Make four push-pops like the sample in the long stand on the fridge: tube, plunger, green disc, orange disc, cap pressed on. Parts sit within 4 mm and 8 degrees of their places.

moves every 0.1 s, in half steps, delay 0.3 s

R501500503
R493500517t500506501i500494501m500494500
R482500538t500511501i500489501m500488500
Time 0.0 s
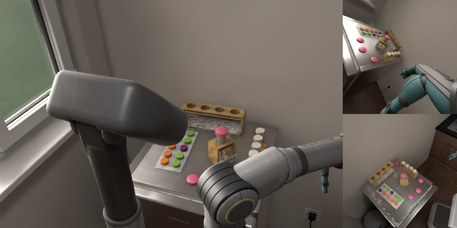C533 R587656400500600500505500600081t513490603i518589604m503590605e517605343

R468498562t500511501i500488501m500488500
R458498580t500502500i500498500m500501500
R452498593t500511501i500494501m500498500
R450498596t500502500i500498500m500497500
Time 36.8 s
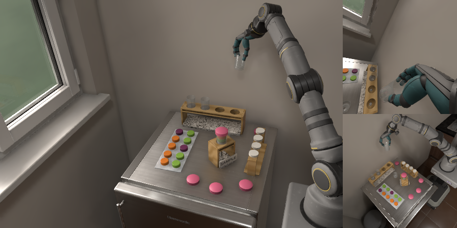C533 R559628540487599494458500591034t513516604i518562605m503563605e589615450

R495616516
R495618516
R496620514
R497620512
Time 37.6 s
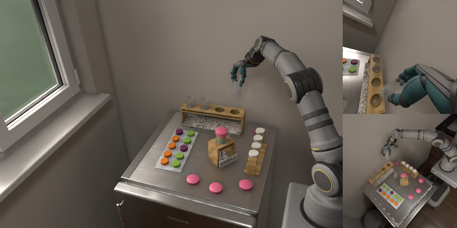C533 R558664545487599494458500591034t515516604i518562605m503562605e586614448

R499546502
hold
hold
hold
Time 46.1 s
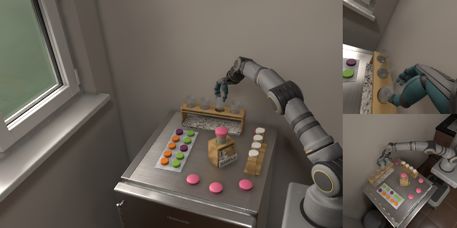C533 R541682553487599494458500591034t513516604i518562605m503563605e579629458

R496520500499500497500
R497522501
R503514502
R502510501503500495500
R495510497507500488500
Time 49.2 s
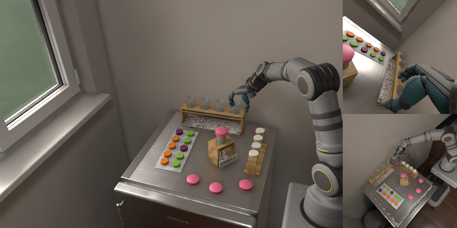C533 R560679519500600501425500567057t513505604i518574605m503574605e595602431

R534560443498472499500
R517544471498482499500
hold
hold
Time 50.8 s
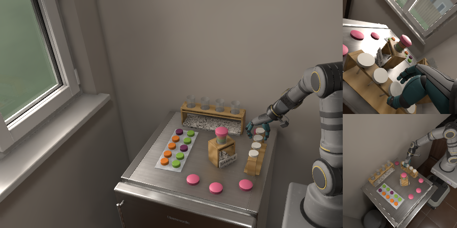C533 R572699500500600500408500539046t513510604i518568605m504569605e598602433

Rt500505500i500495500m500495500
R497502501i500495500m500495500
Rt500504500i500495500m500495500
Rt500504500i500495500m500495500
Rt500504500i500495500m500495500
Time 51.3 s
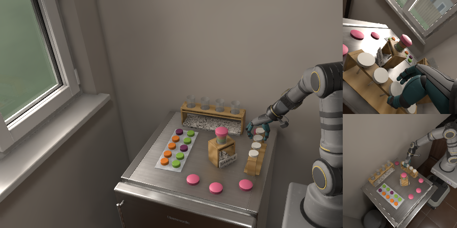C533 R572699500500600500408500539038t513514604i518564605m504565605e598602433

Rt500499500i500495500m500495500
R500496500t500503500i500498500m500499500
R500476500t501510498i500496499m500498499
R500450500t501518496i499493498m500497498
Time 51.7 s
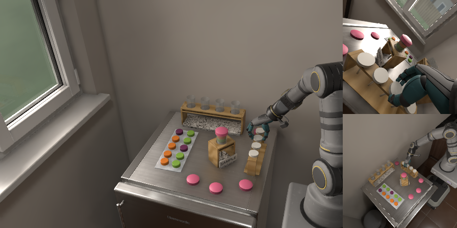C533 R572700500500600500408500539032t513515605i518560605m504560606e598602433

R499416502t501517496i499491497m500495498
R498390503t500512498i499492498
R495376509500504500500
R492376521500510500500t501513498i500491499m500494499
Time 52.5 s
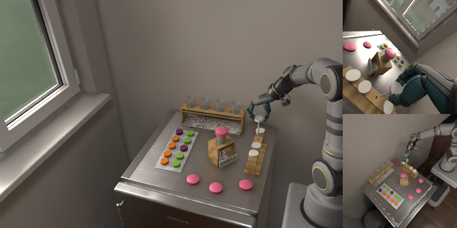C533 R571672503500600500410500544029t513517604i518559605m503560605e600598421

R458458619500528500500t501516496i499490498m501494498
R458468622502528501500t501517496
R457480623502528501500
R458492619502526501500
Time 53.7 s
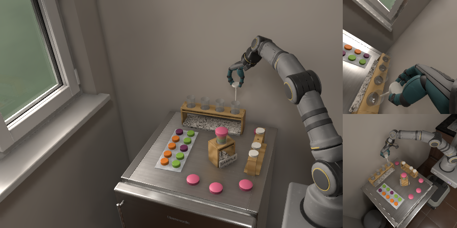C533 R556661546500600499432501573029t513517604i518559605m504560605e588617452

R495552501502500497500
R495580501
R496586500e489506503
R498580499
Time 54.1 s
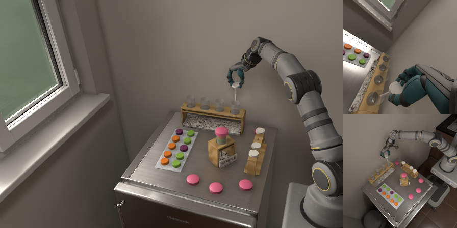C533 R556665546501600500432501573030t513517605i518559605m503560605e588617452

R500564500
R502544501
R500528500
R500516500
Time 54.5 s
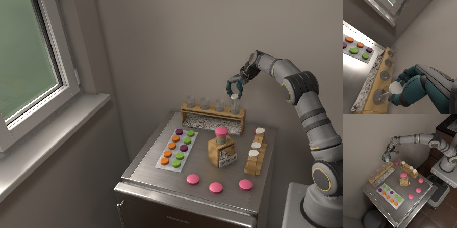C533 R556679546502600500432501573030t513517605i518559605m503560605e586619453

hold
hold
hold
R498500499t500509498i499495499m500497499
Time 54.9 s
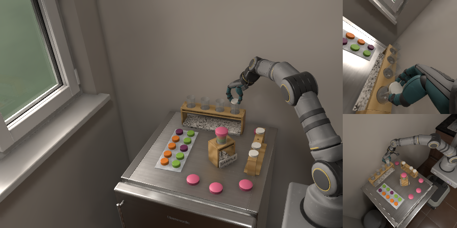C533 R556683546502600500432501573030t513517605i518559605m503560605e586619454

Rt500503500i500498500m500499500
Rt500499500i500501500m500501500
R500500500t500499500i500501500m500501500
Rt500499500i500502500m500502500
R501498498t500498500i500502500m500503500
R500484488500496500500t500495500i500506500m500506500
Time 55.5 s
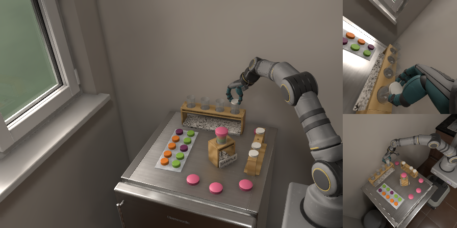C533 R556683546502600500432501573032t513515605i518560605m503561605e586619453

R502470473500490500500t500495500i500507500m500506500
R505466440500482500500
R509470410500474500500
R512482386499470502500
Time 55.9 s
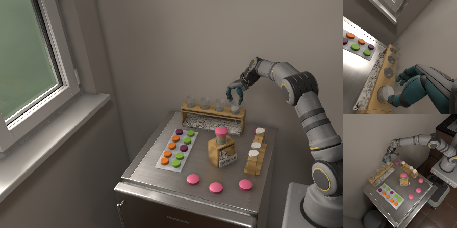C533 R556682545502600500431501572040t513512605i518564605m503565605e587618452

R512492374499466502500
R513502373497466501500
R513506373498466499500
R512512374498466499500
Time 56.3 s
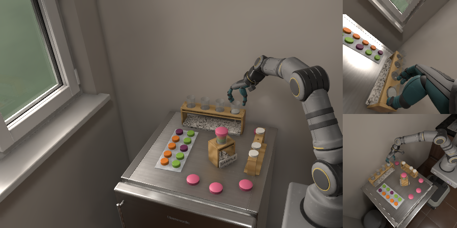C533 R557677530501600501421500562046t513510605i518568605m503568605e592607441

R512516374498466499500
R512522374497466501500
R513526375497466501500
R513536380497466501500
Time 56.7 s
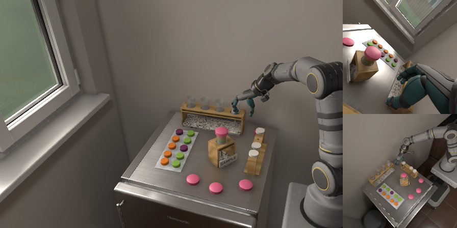C533 R559679509501600501410500545046t513510605i518568605m503568605e597600427

R510542389497468501500
R507550414498472499500
R505548440498478499500
R502536469
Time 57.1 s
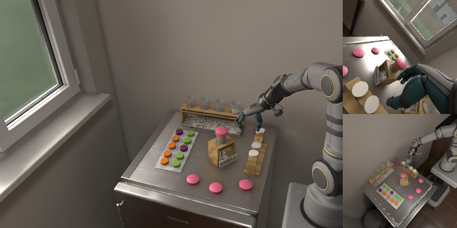C533 R562684487500600501403500526046t513510605i518568605m503568605e600597416

hold
hold
hold
hold
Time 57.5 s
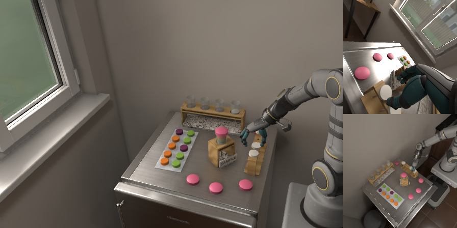C533 R563691477500600501401500514046t513510605i518568605m503568605e600597415

hold
hold
R499500502
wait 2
R499522502499504502500
R500544500499508502500
R500550500500510500500
R500538500
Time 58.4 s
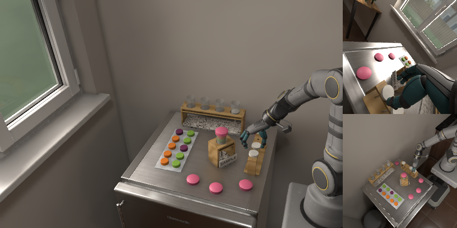C533 R562691477500600501401500514046t513510605i518568605m503568605e600597416

R500518500
R500508500
hold
hold
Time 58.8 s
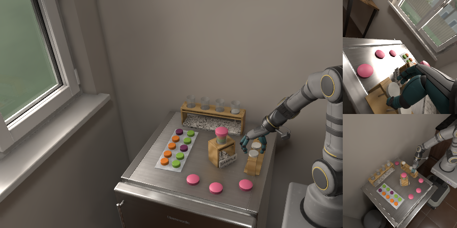C533 R563699477500600500402500519046t513510605i518568605m503568605e599598420

hold
R498502499t500506500i500495500m500495500
hold
Rt500506500i500495500m500495500
Rt500505500i500495500m500495500
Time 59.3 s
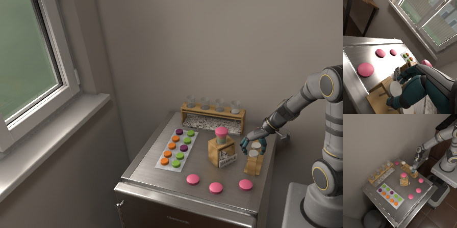C533 R563699477500600501402500519044t513511605i518567605m503567605e599598420

Rt500504500i500495500m500495500
Rt500500499i500495500m500495500
Rt500504499i500498499m500499499
R497496501t501511498i499495499m500498499
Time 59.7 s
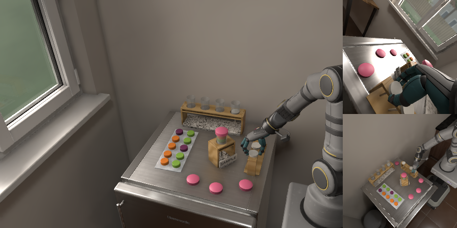C533 R563699477500600500402500519032t513516605i518561606m503561605e599598420

R498478499t501518497i499492498m501497499
R498450499t501518496i499491498m501495499
R499416502i500489497m500494498
R498390503m500493498
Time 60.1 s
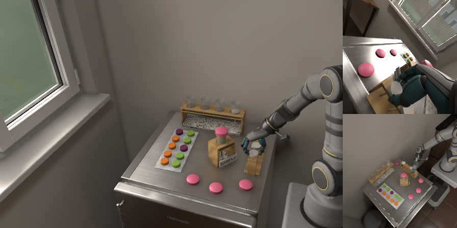C533 R562699477500600500402500519030t513518604i518560605m503561605e599597420

R496380511498506499500
R493382524498516499500
R484400551498528499500
R475422578499538502500
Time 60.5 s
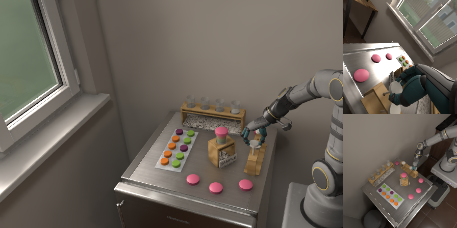C533 R562682477500600501402500520029t513518604i518559605m503560605e602596409

R468442602500544500500
R464456611500546500500
R462464615500546500500
R462470615502546501500
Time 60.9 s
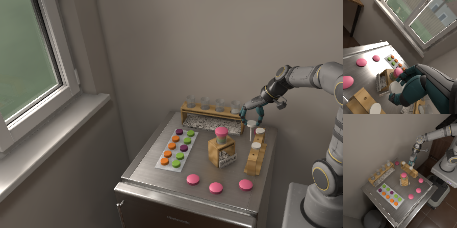C533 R559667488500600500408500539029t513518604i518559605m503560605e602596409

R463474618502546501500
R463478618502546501500
R463482618502544501500
R462486619503546499500
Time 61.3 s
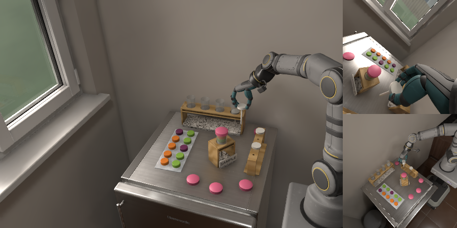C533 R553661508501600499422501562029t513518604i518559605m503560605e597598421

R462490619503546499500
R462494619503546499500
R462500619503546499500
R464508616503544499500
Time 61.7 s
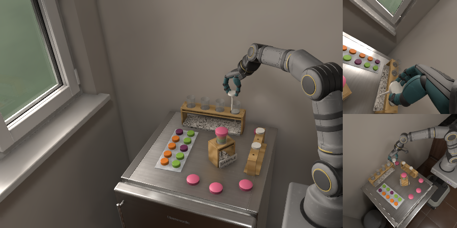C533 R547658528500600499441501581029t513518604i518559605m503560605e590604435

R468520597503538499500
R476530572503532499500
R486526540
R493514519
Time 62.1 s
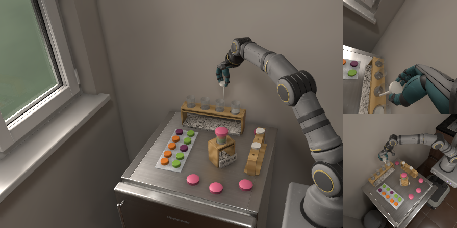C533 R541658548501600499464501593029t513518604i518559605m503560605e580620452

R497504505502502501500
R499500502
hold
R500504500
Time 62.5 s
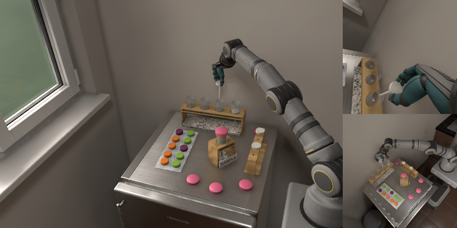C533 R540661553501600500472500596029t513518604i518559605m503560605e577629457

R498526499503494495500
R497552498505490491500
R497576498
R498588499502494497500
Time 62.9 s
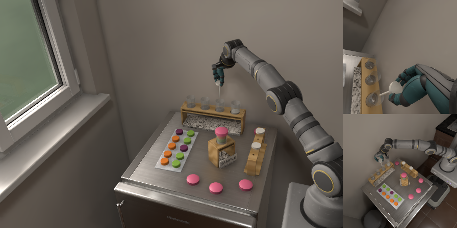C533 R540663553501600500472500596029t513518604i518559605m503560605e577628456

R500580500
R500564500
R498544499
R498528499
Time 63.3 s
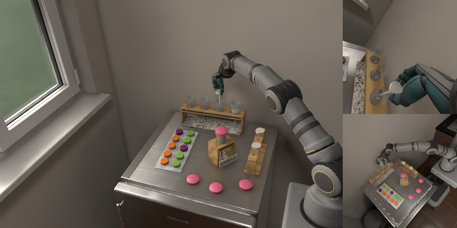C533 R539676553504600502467499594029t513518604i518559605m503560605e576627455

R500514500
R500506500
hold
hold
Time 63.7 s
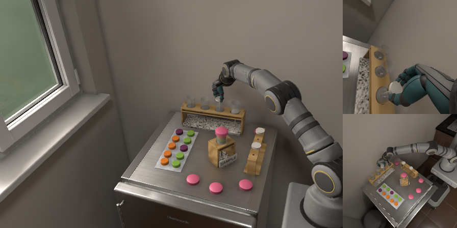C533 R539682553504600502467499594029t513518604i518559605m503560605e576627455

hold
hold
hold
R501498498
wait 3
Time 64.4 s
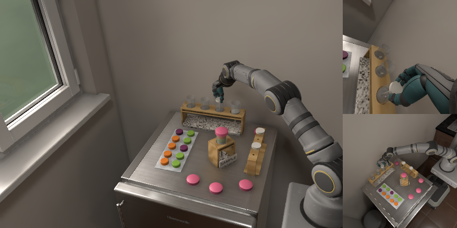C533 R539683553504600502467499594029t513518604i518559605m503560605e576627455

R498500499t501513497i499492498m500495498
Rt500504500i500497500m500498500
Rt500499500i500501500m500501500
R500500500t500499500i500501500m500502500
Rt500499500i500502500m500502500
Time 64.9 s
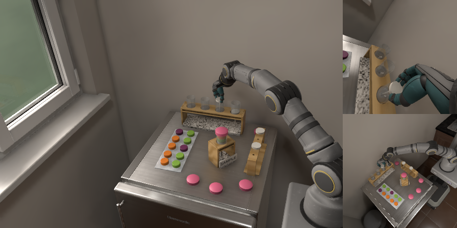C533 R539683553504600502467499594030t513517605i518560605m503560605e576627455

R501498498t500498500i500502500m500503500
R504484489500492500500t500495500i500506500m500505500
R511468474500484500500t500494500i500506500m500506500
R525462450499472502500t500496500
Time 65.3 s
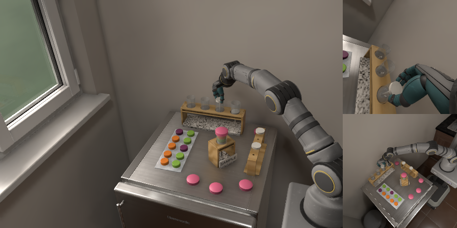C533 R539683553504600502467499594034t513515605i518562605m503563605e576627455

R535470425498462503500
R544484405498456503500i499501500
R548494396498454503500
R551502391499454502500
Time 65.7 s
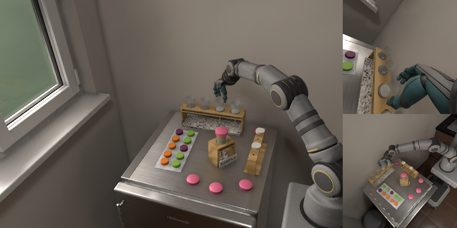C533 R543678546503600503455499589045t512510605i518568605m503569605e582617450

R552506389499454502500
R552512384498452503500
R554518381498452503500
R555524379498454503500
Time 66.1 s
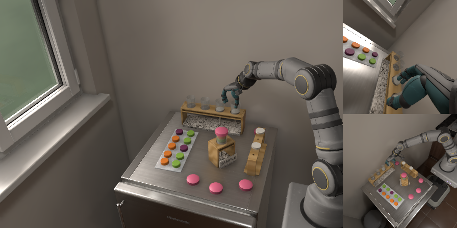C533 R551678528500600504432498574046t513510605i517568605m503569605e595605439

R552528380498456503500
R549534382498456503500
R546540388498458503500
R538546409498464503500
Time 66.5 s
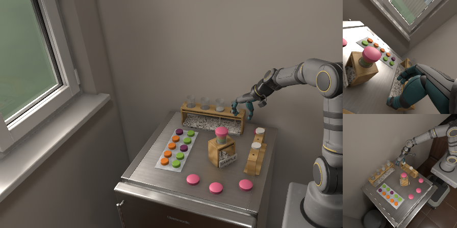C533 R560681507498600504415496553046t513510605i517568605m503569605e602599427

R526548432496472502500
R513534461497482501500
hold
R500504496
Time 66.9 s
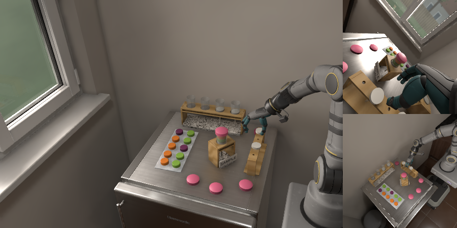C533 R567689490495600503406495533046t513510605i517568605m503569605e603598420

hold
hold
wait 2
R499502502
hold
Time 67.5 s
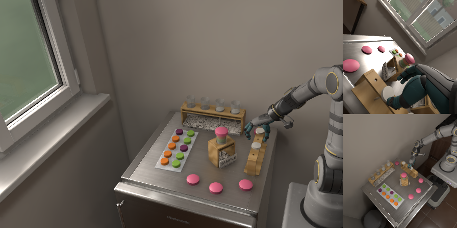C533 R568691488495600502404495529046t513510605i517568605m503569605e603598421

hold
R499500502
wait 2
R499522502
R499544502
R497550501
R497538501
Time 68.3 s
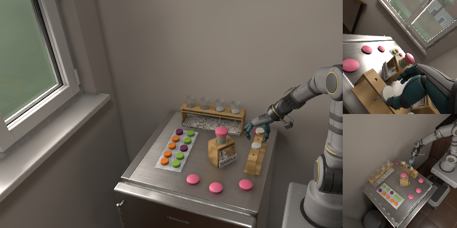C533 R568691488495600502404495529046t513510605i517568605m503569605e603598422

hold
R500508500
hold
hold
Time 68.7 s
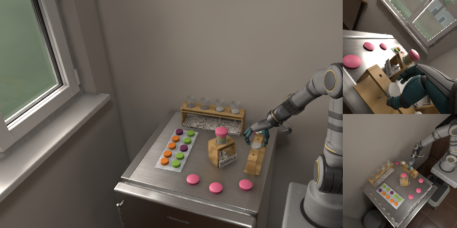C533 R567699488495600501405495529046t513510605i517568605m503569605e604599427

hold
Rt500503500i500497500m500497500
R499502502t500505500i500495500m500495500
hold
Rt500505500i500495500m500495500
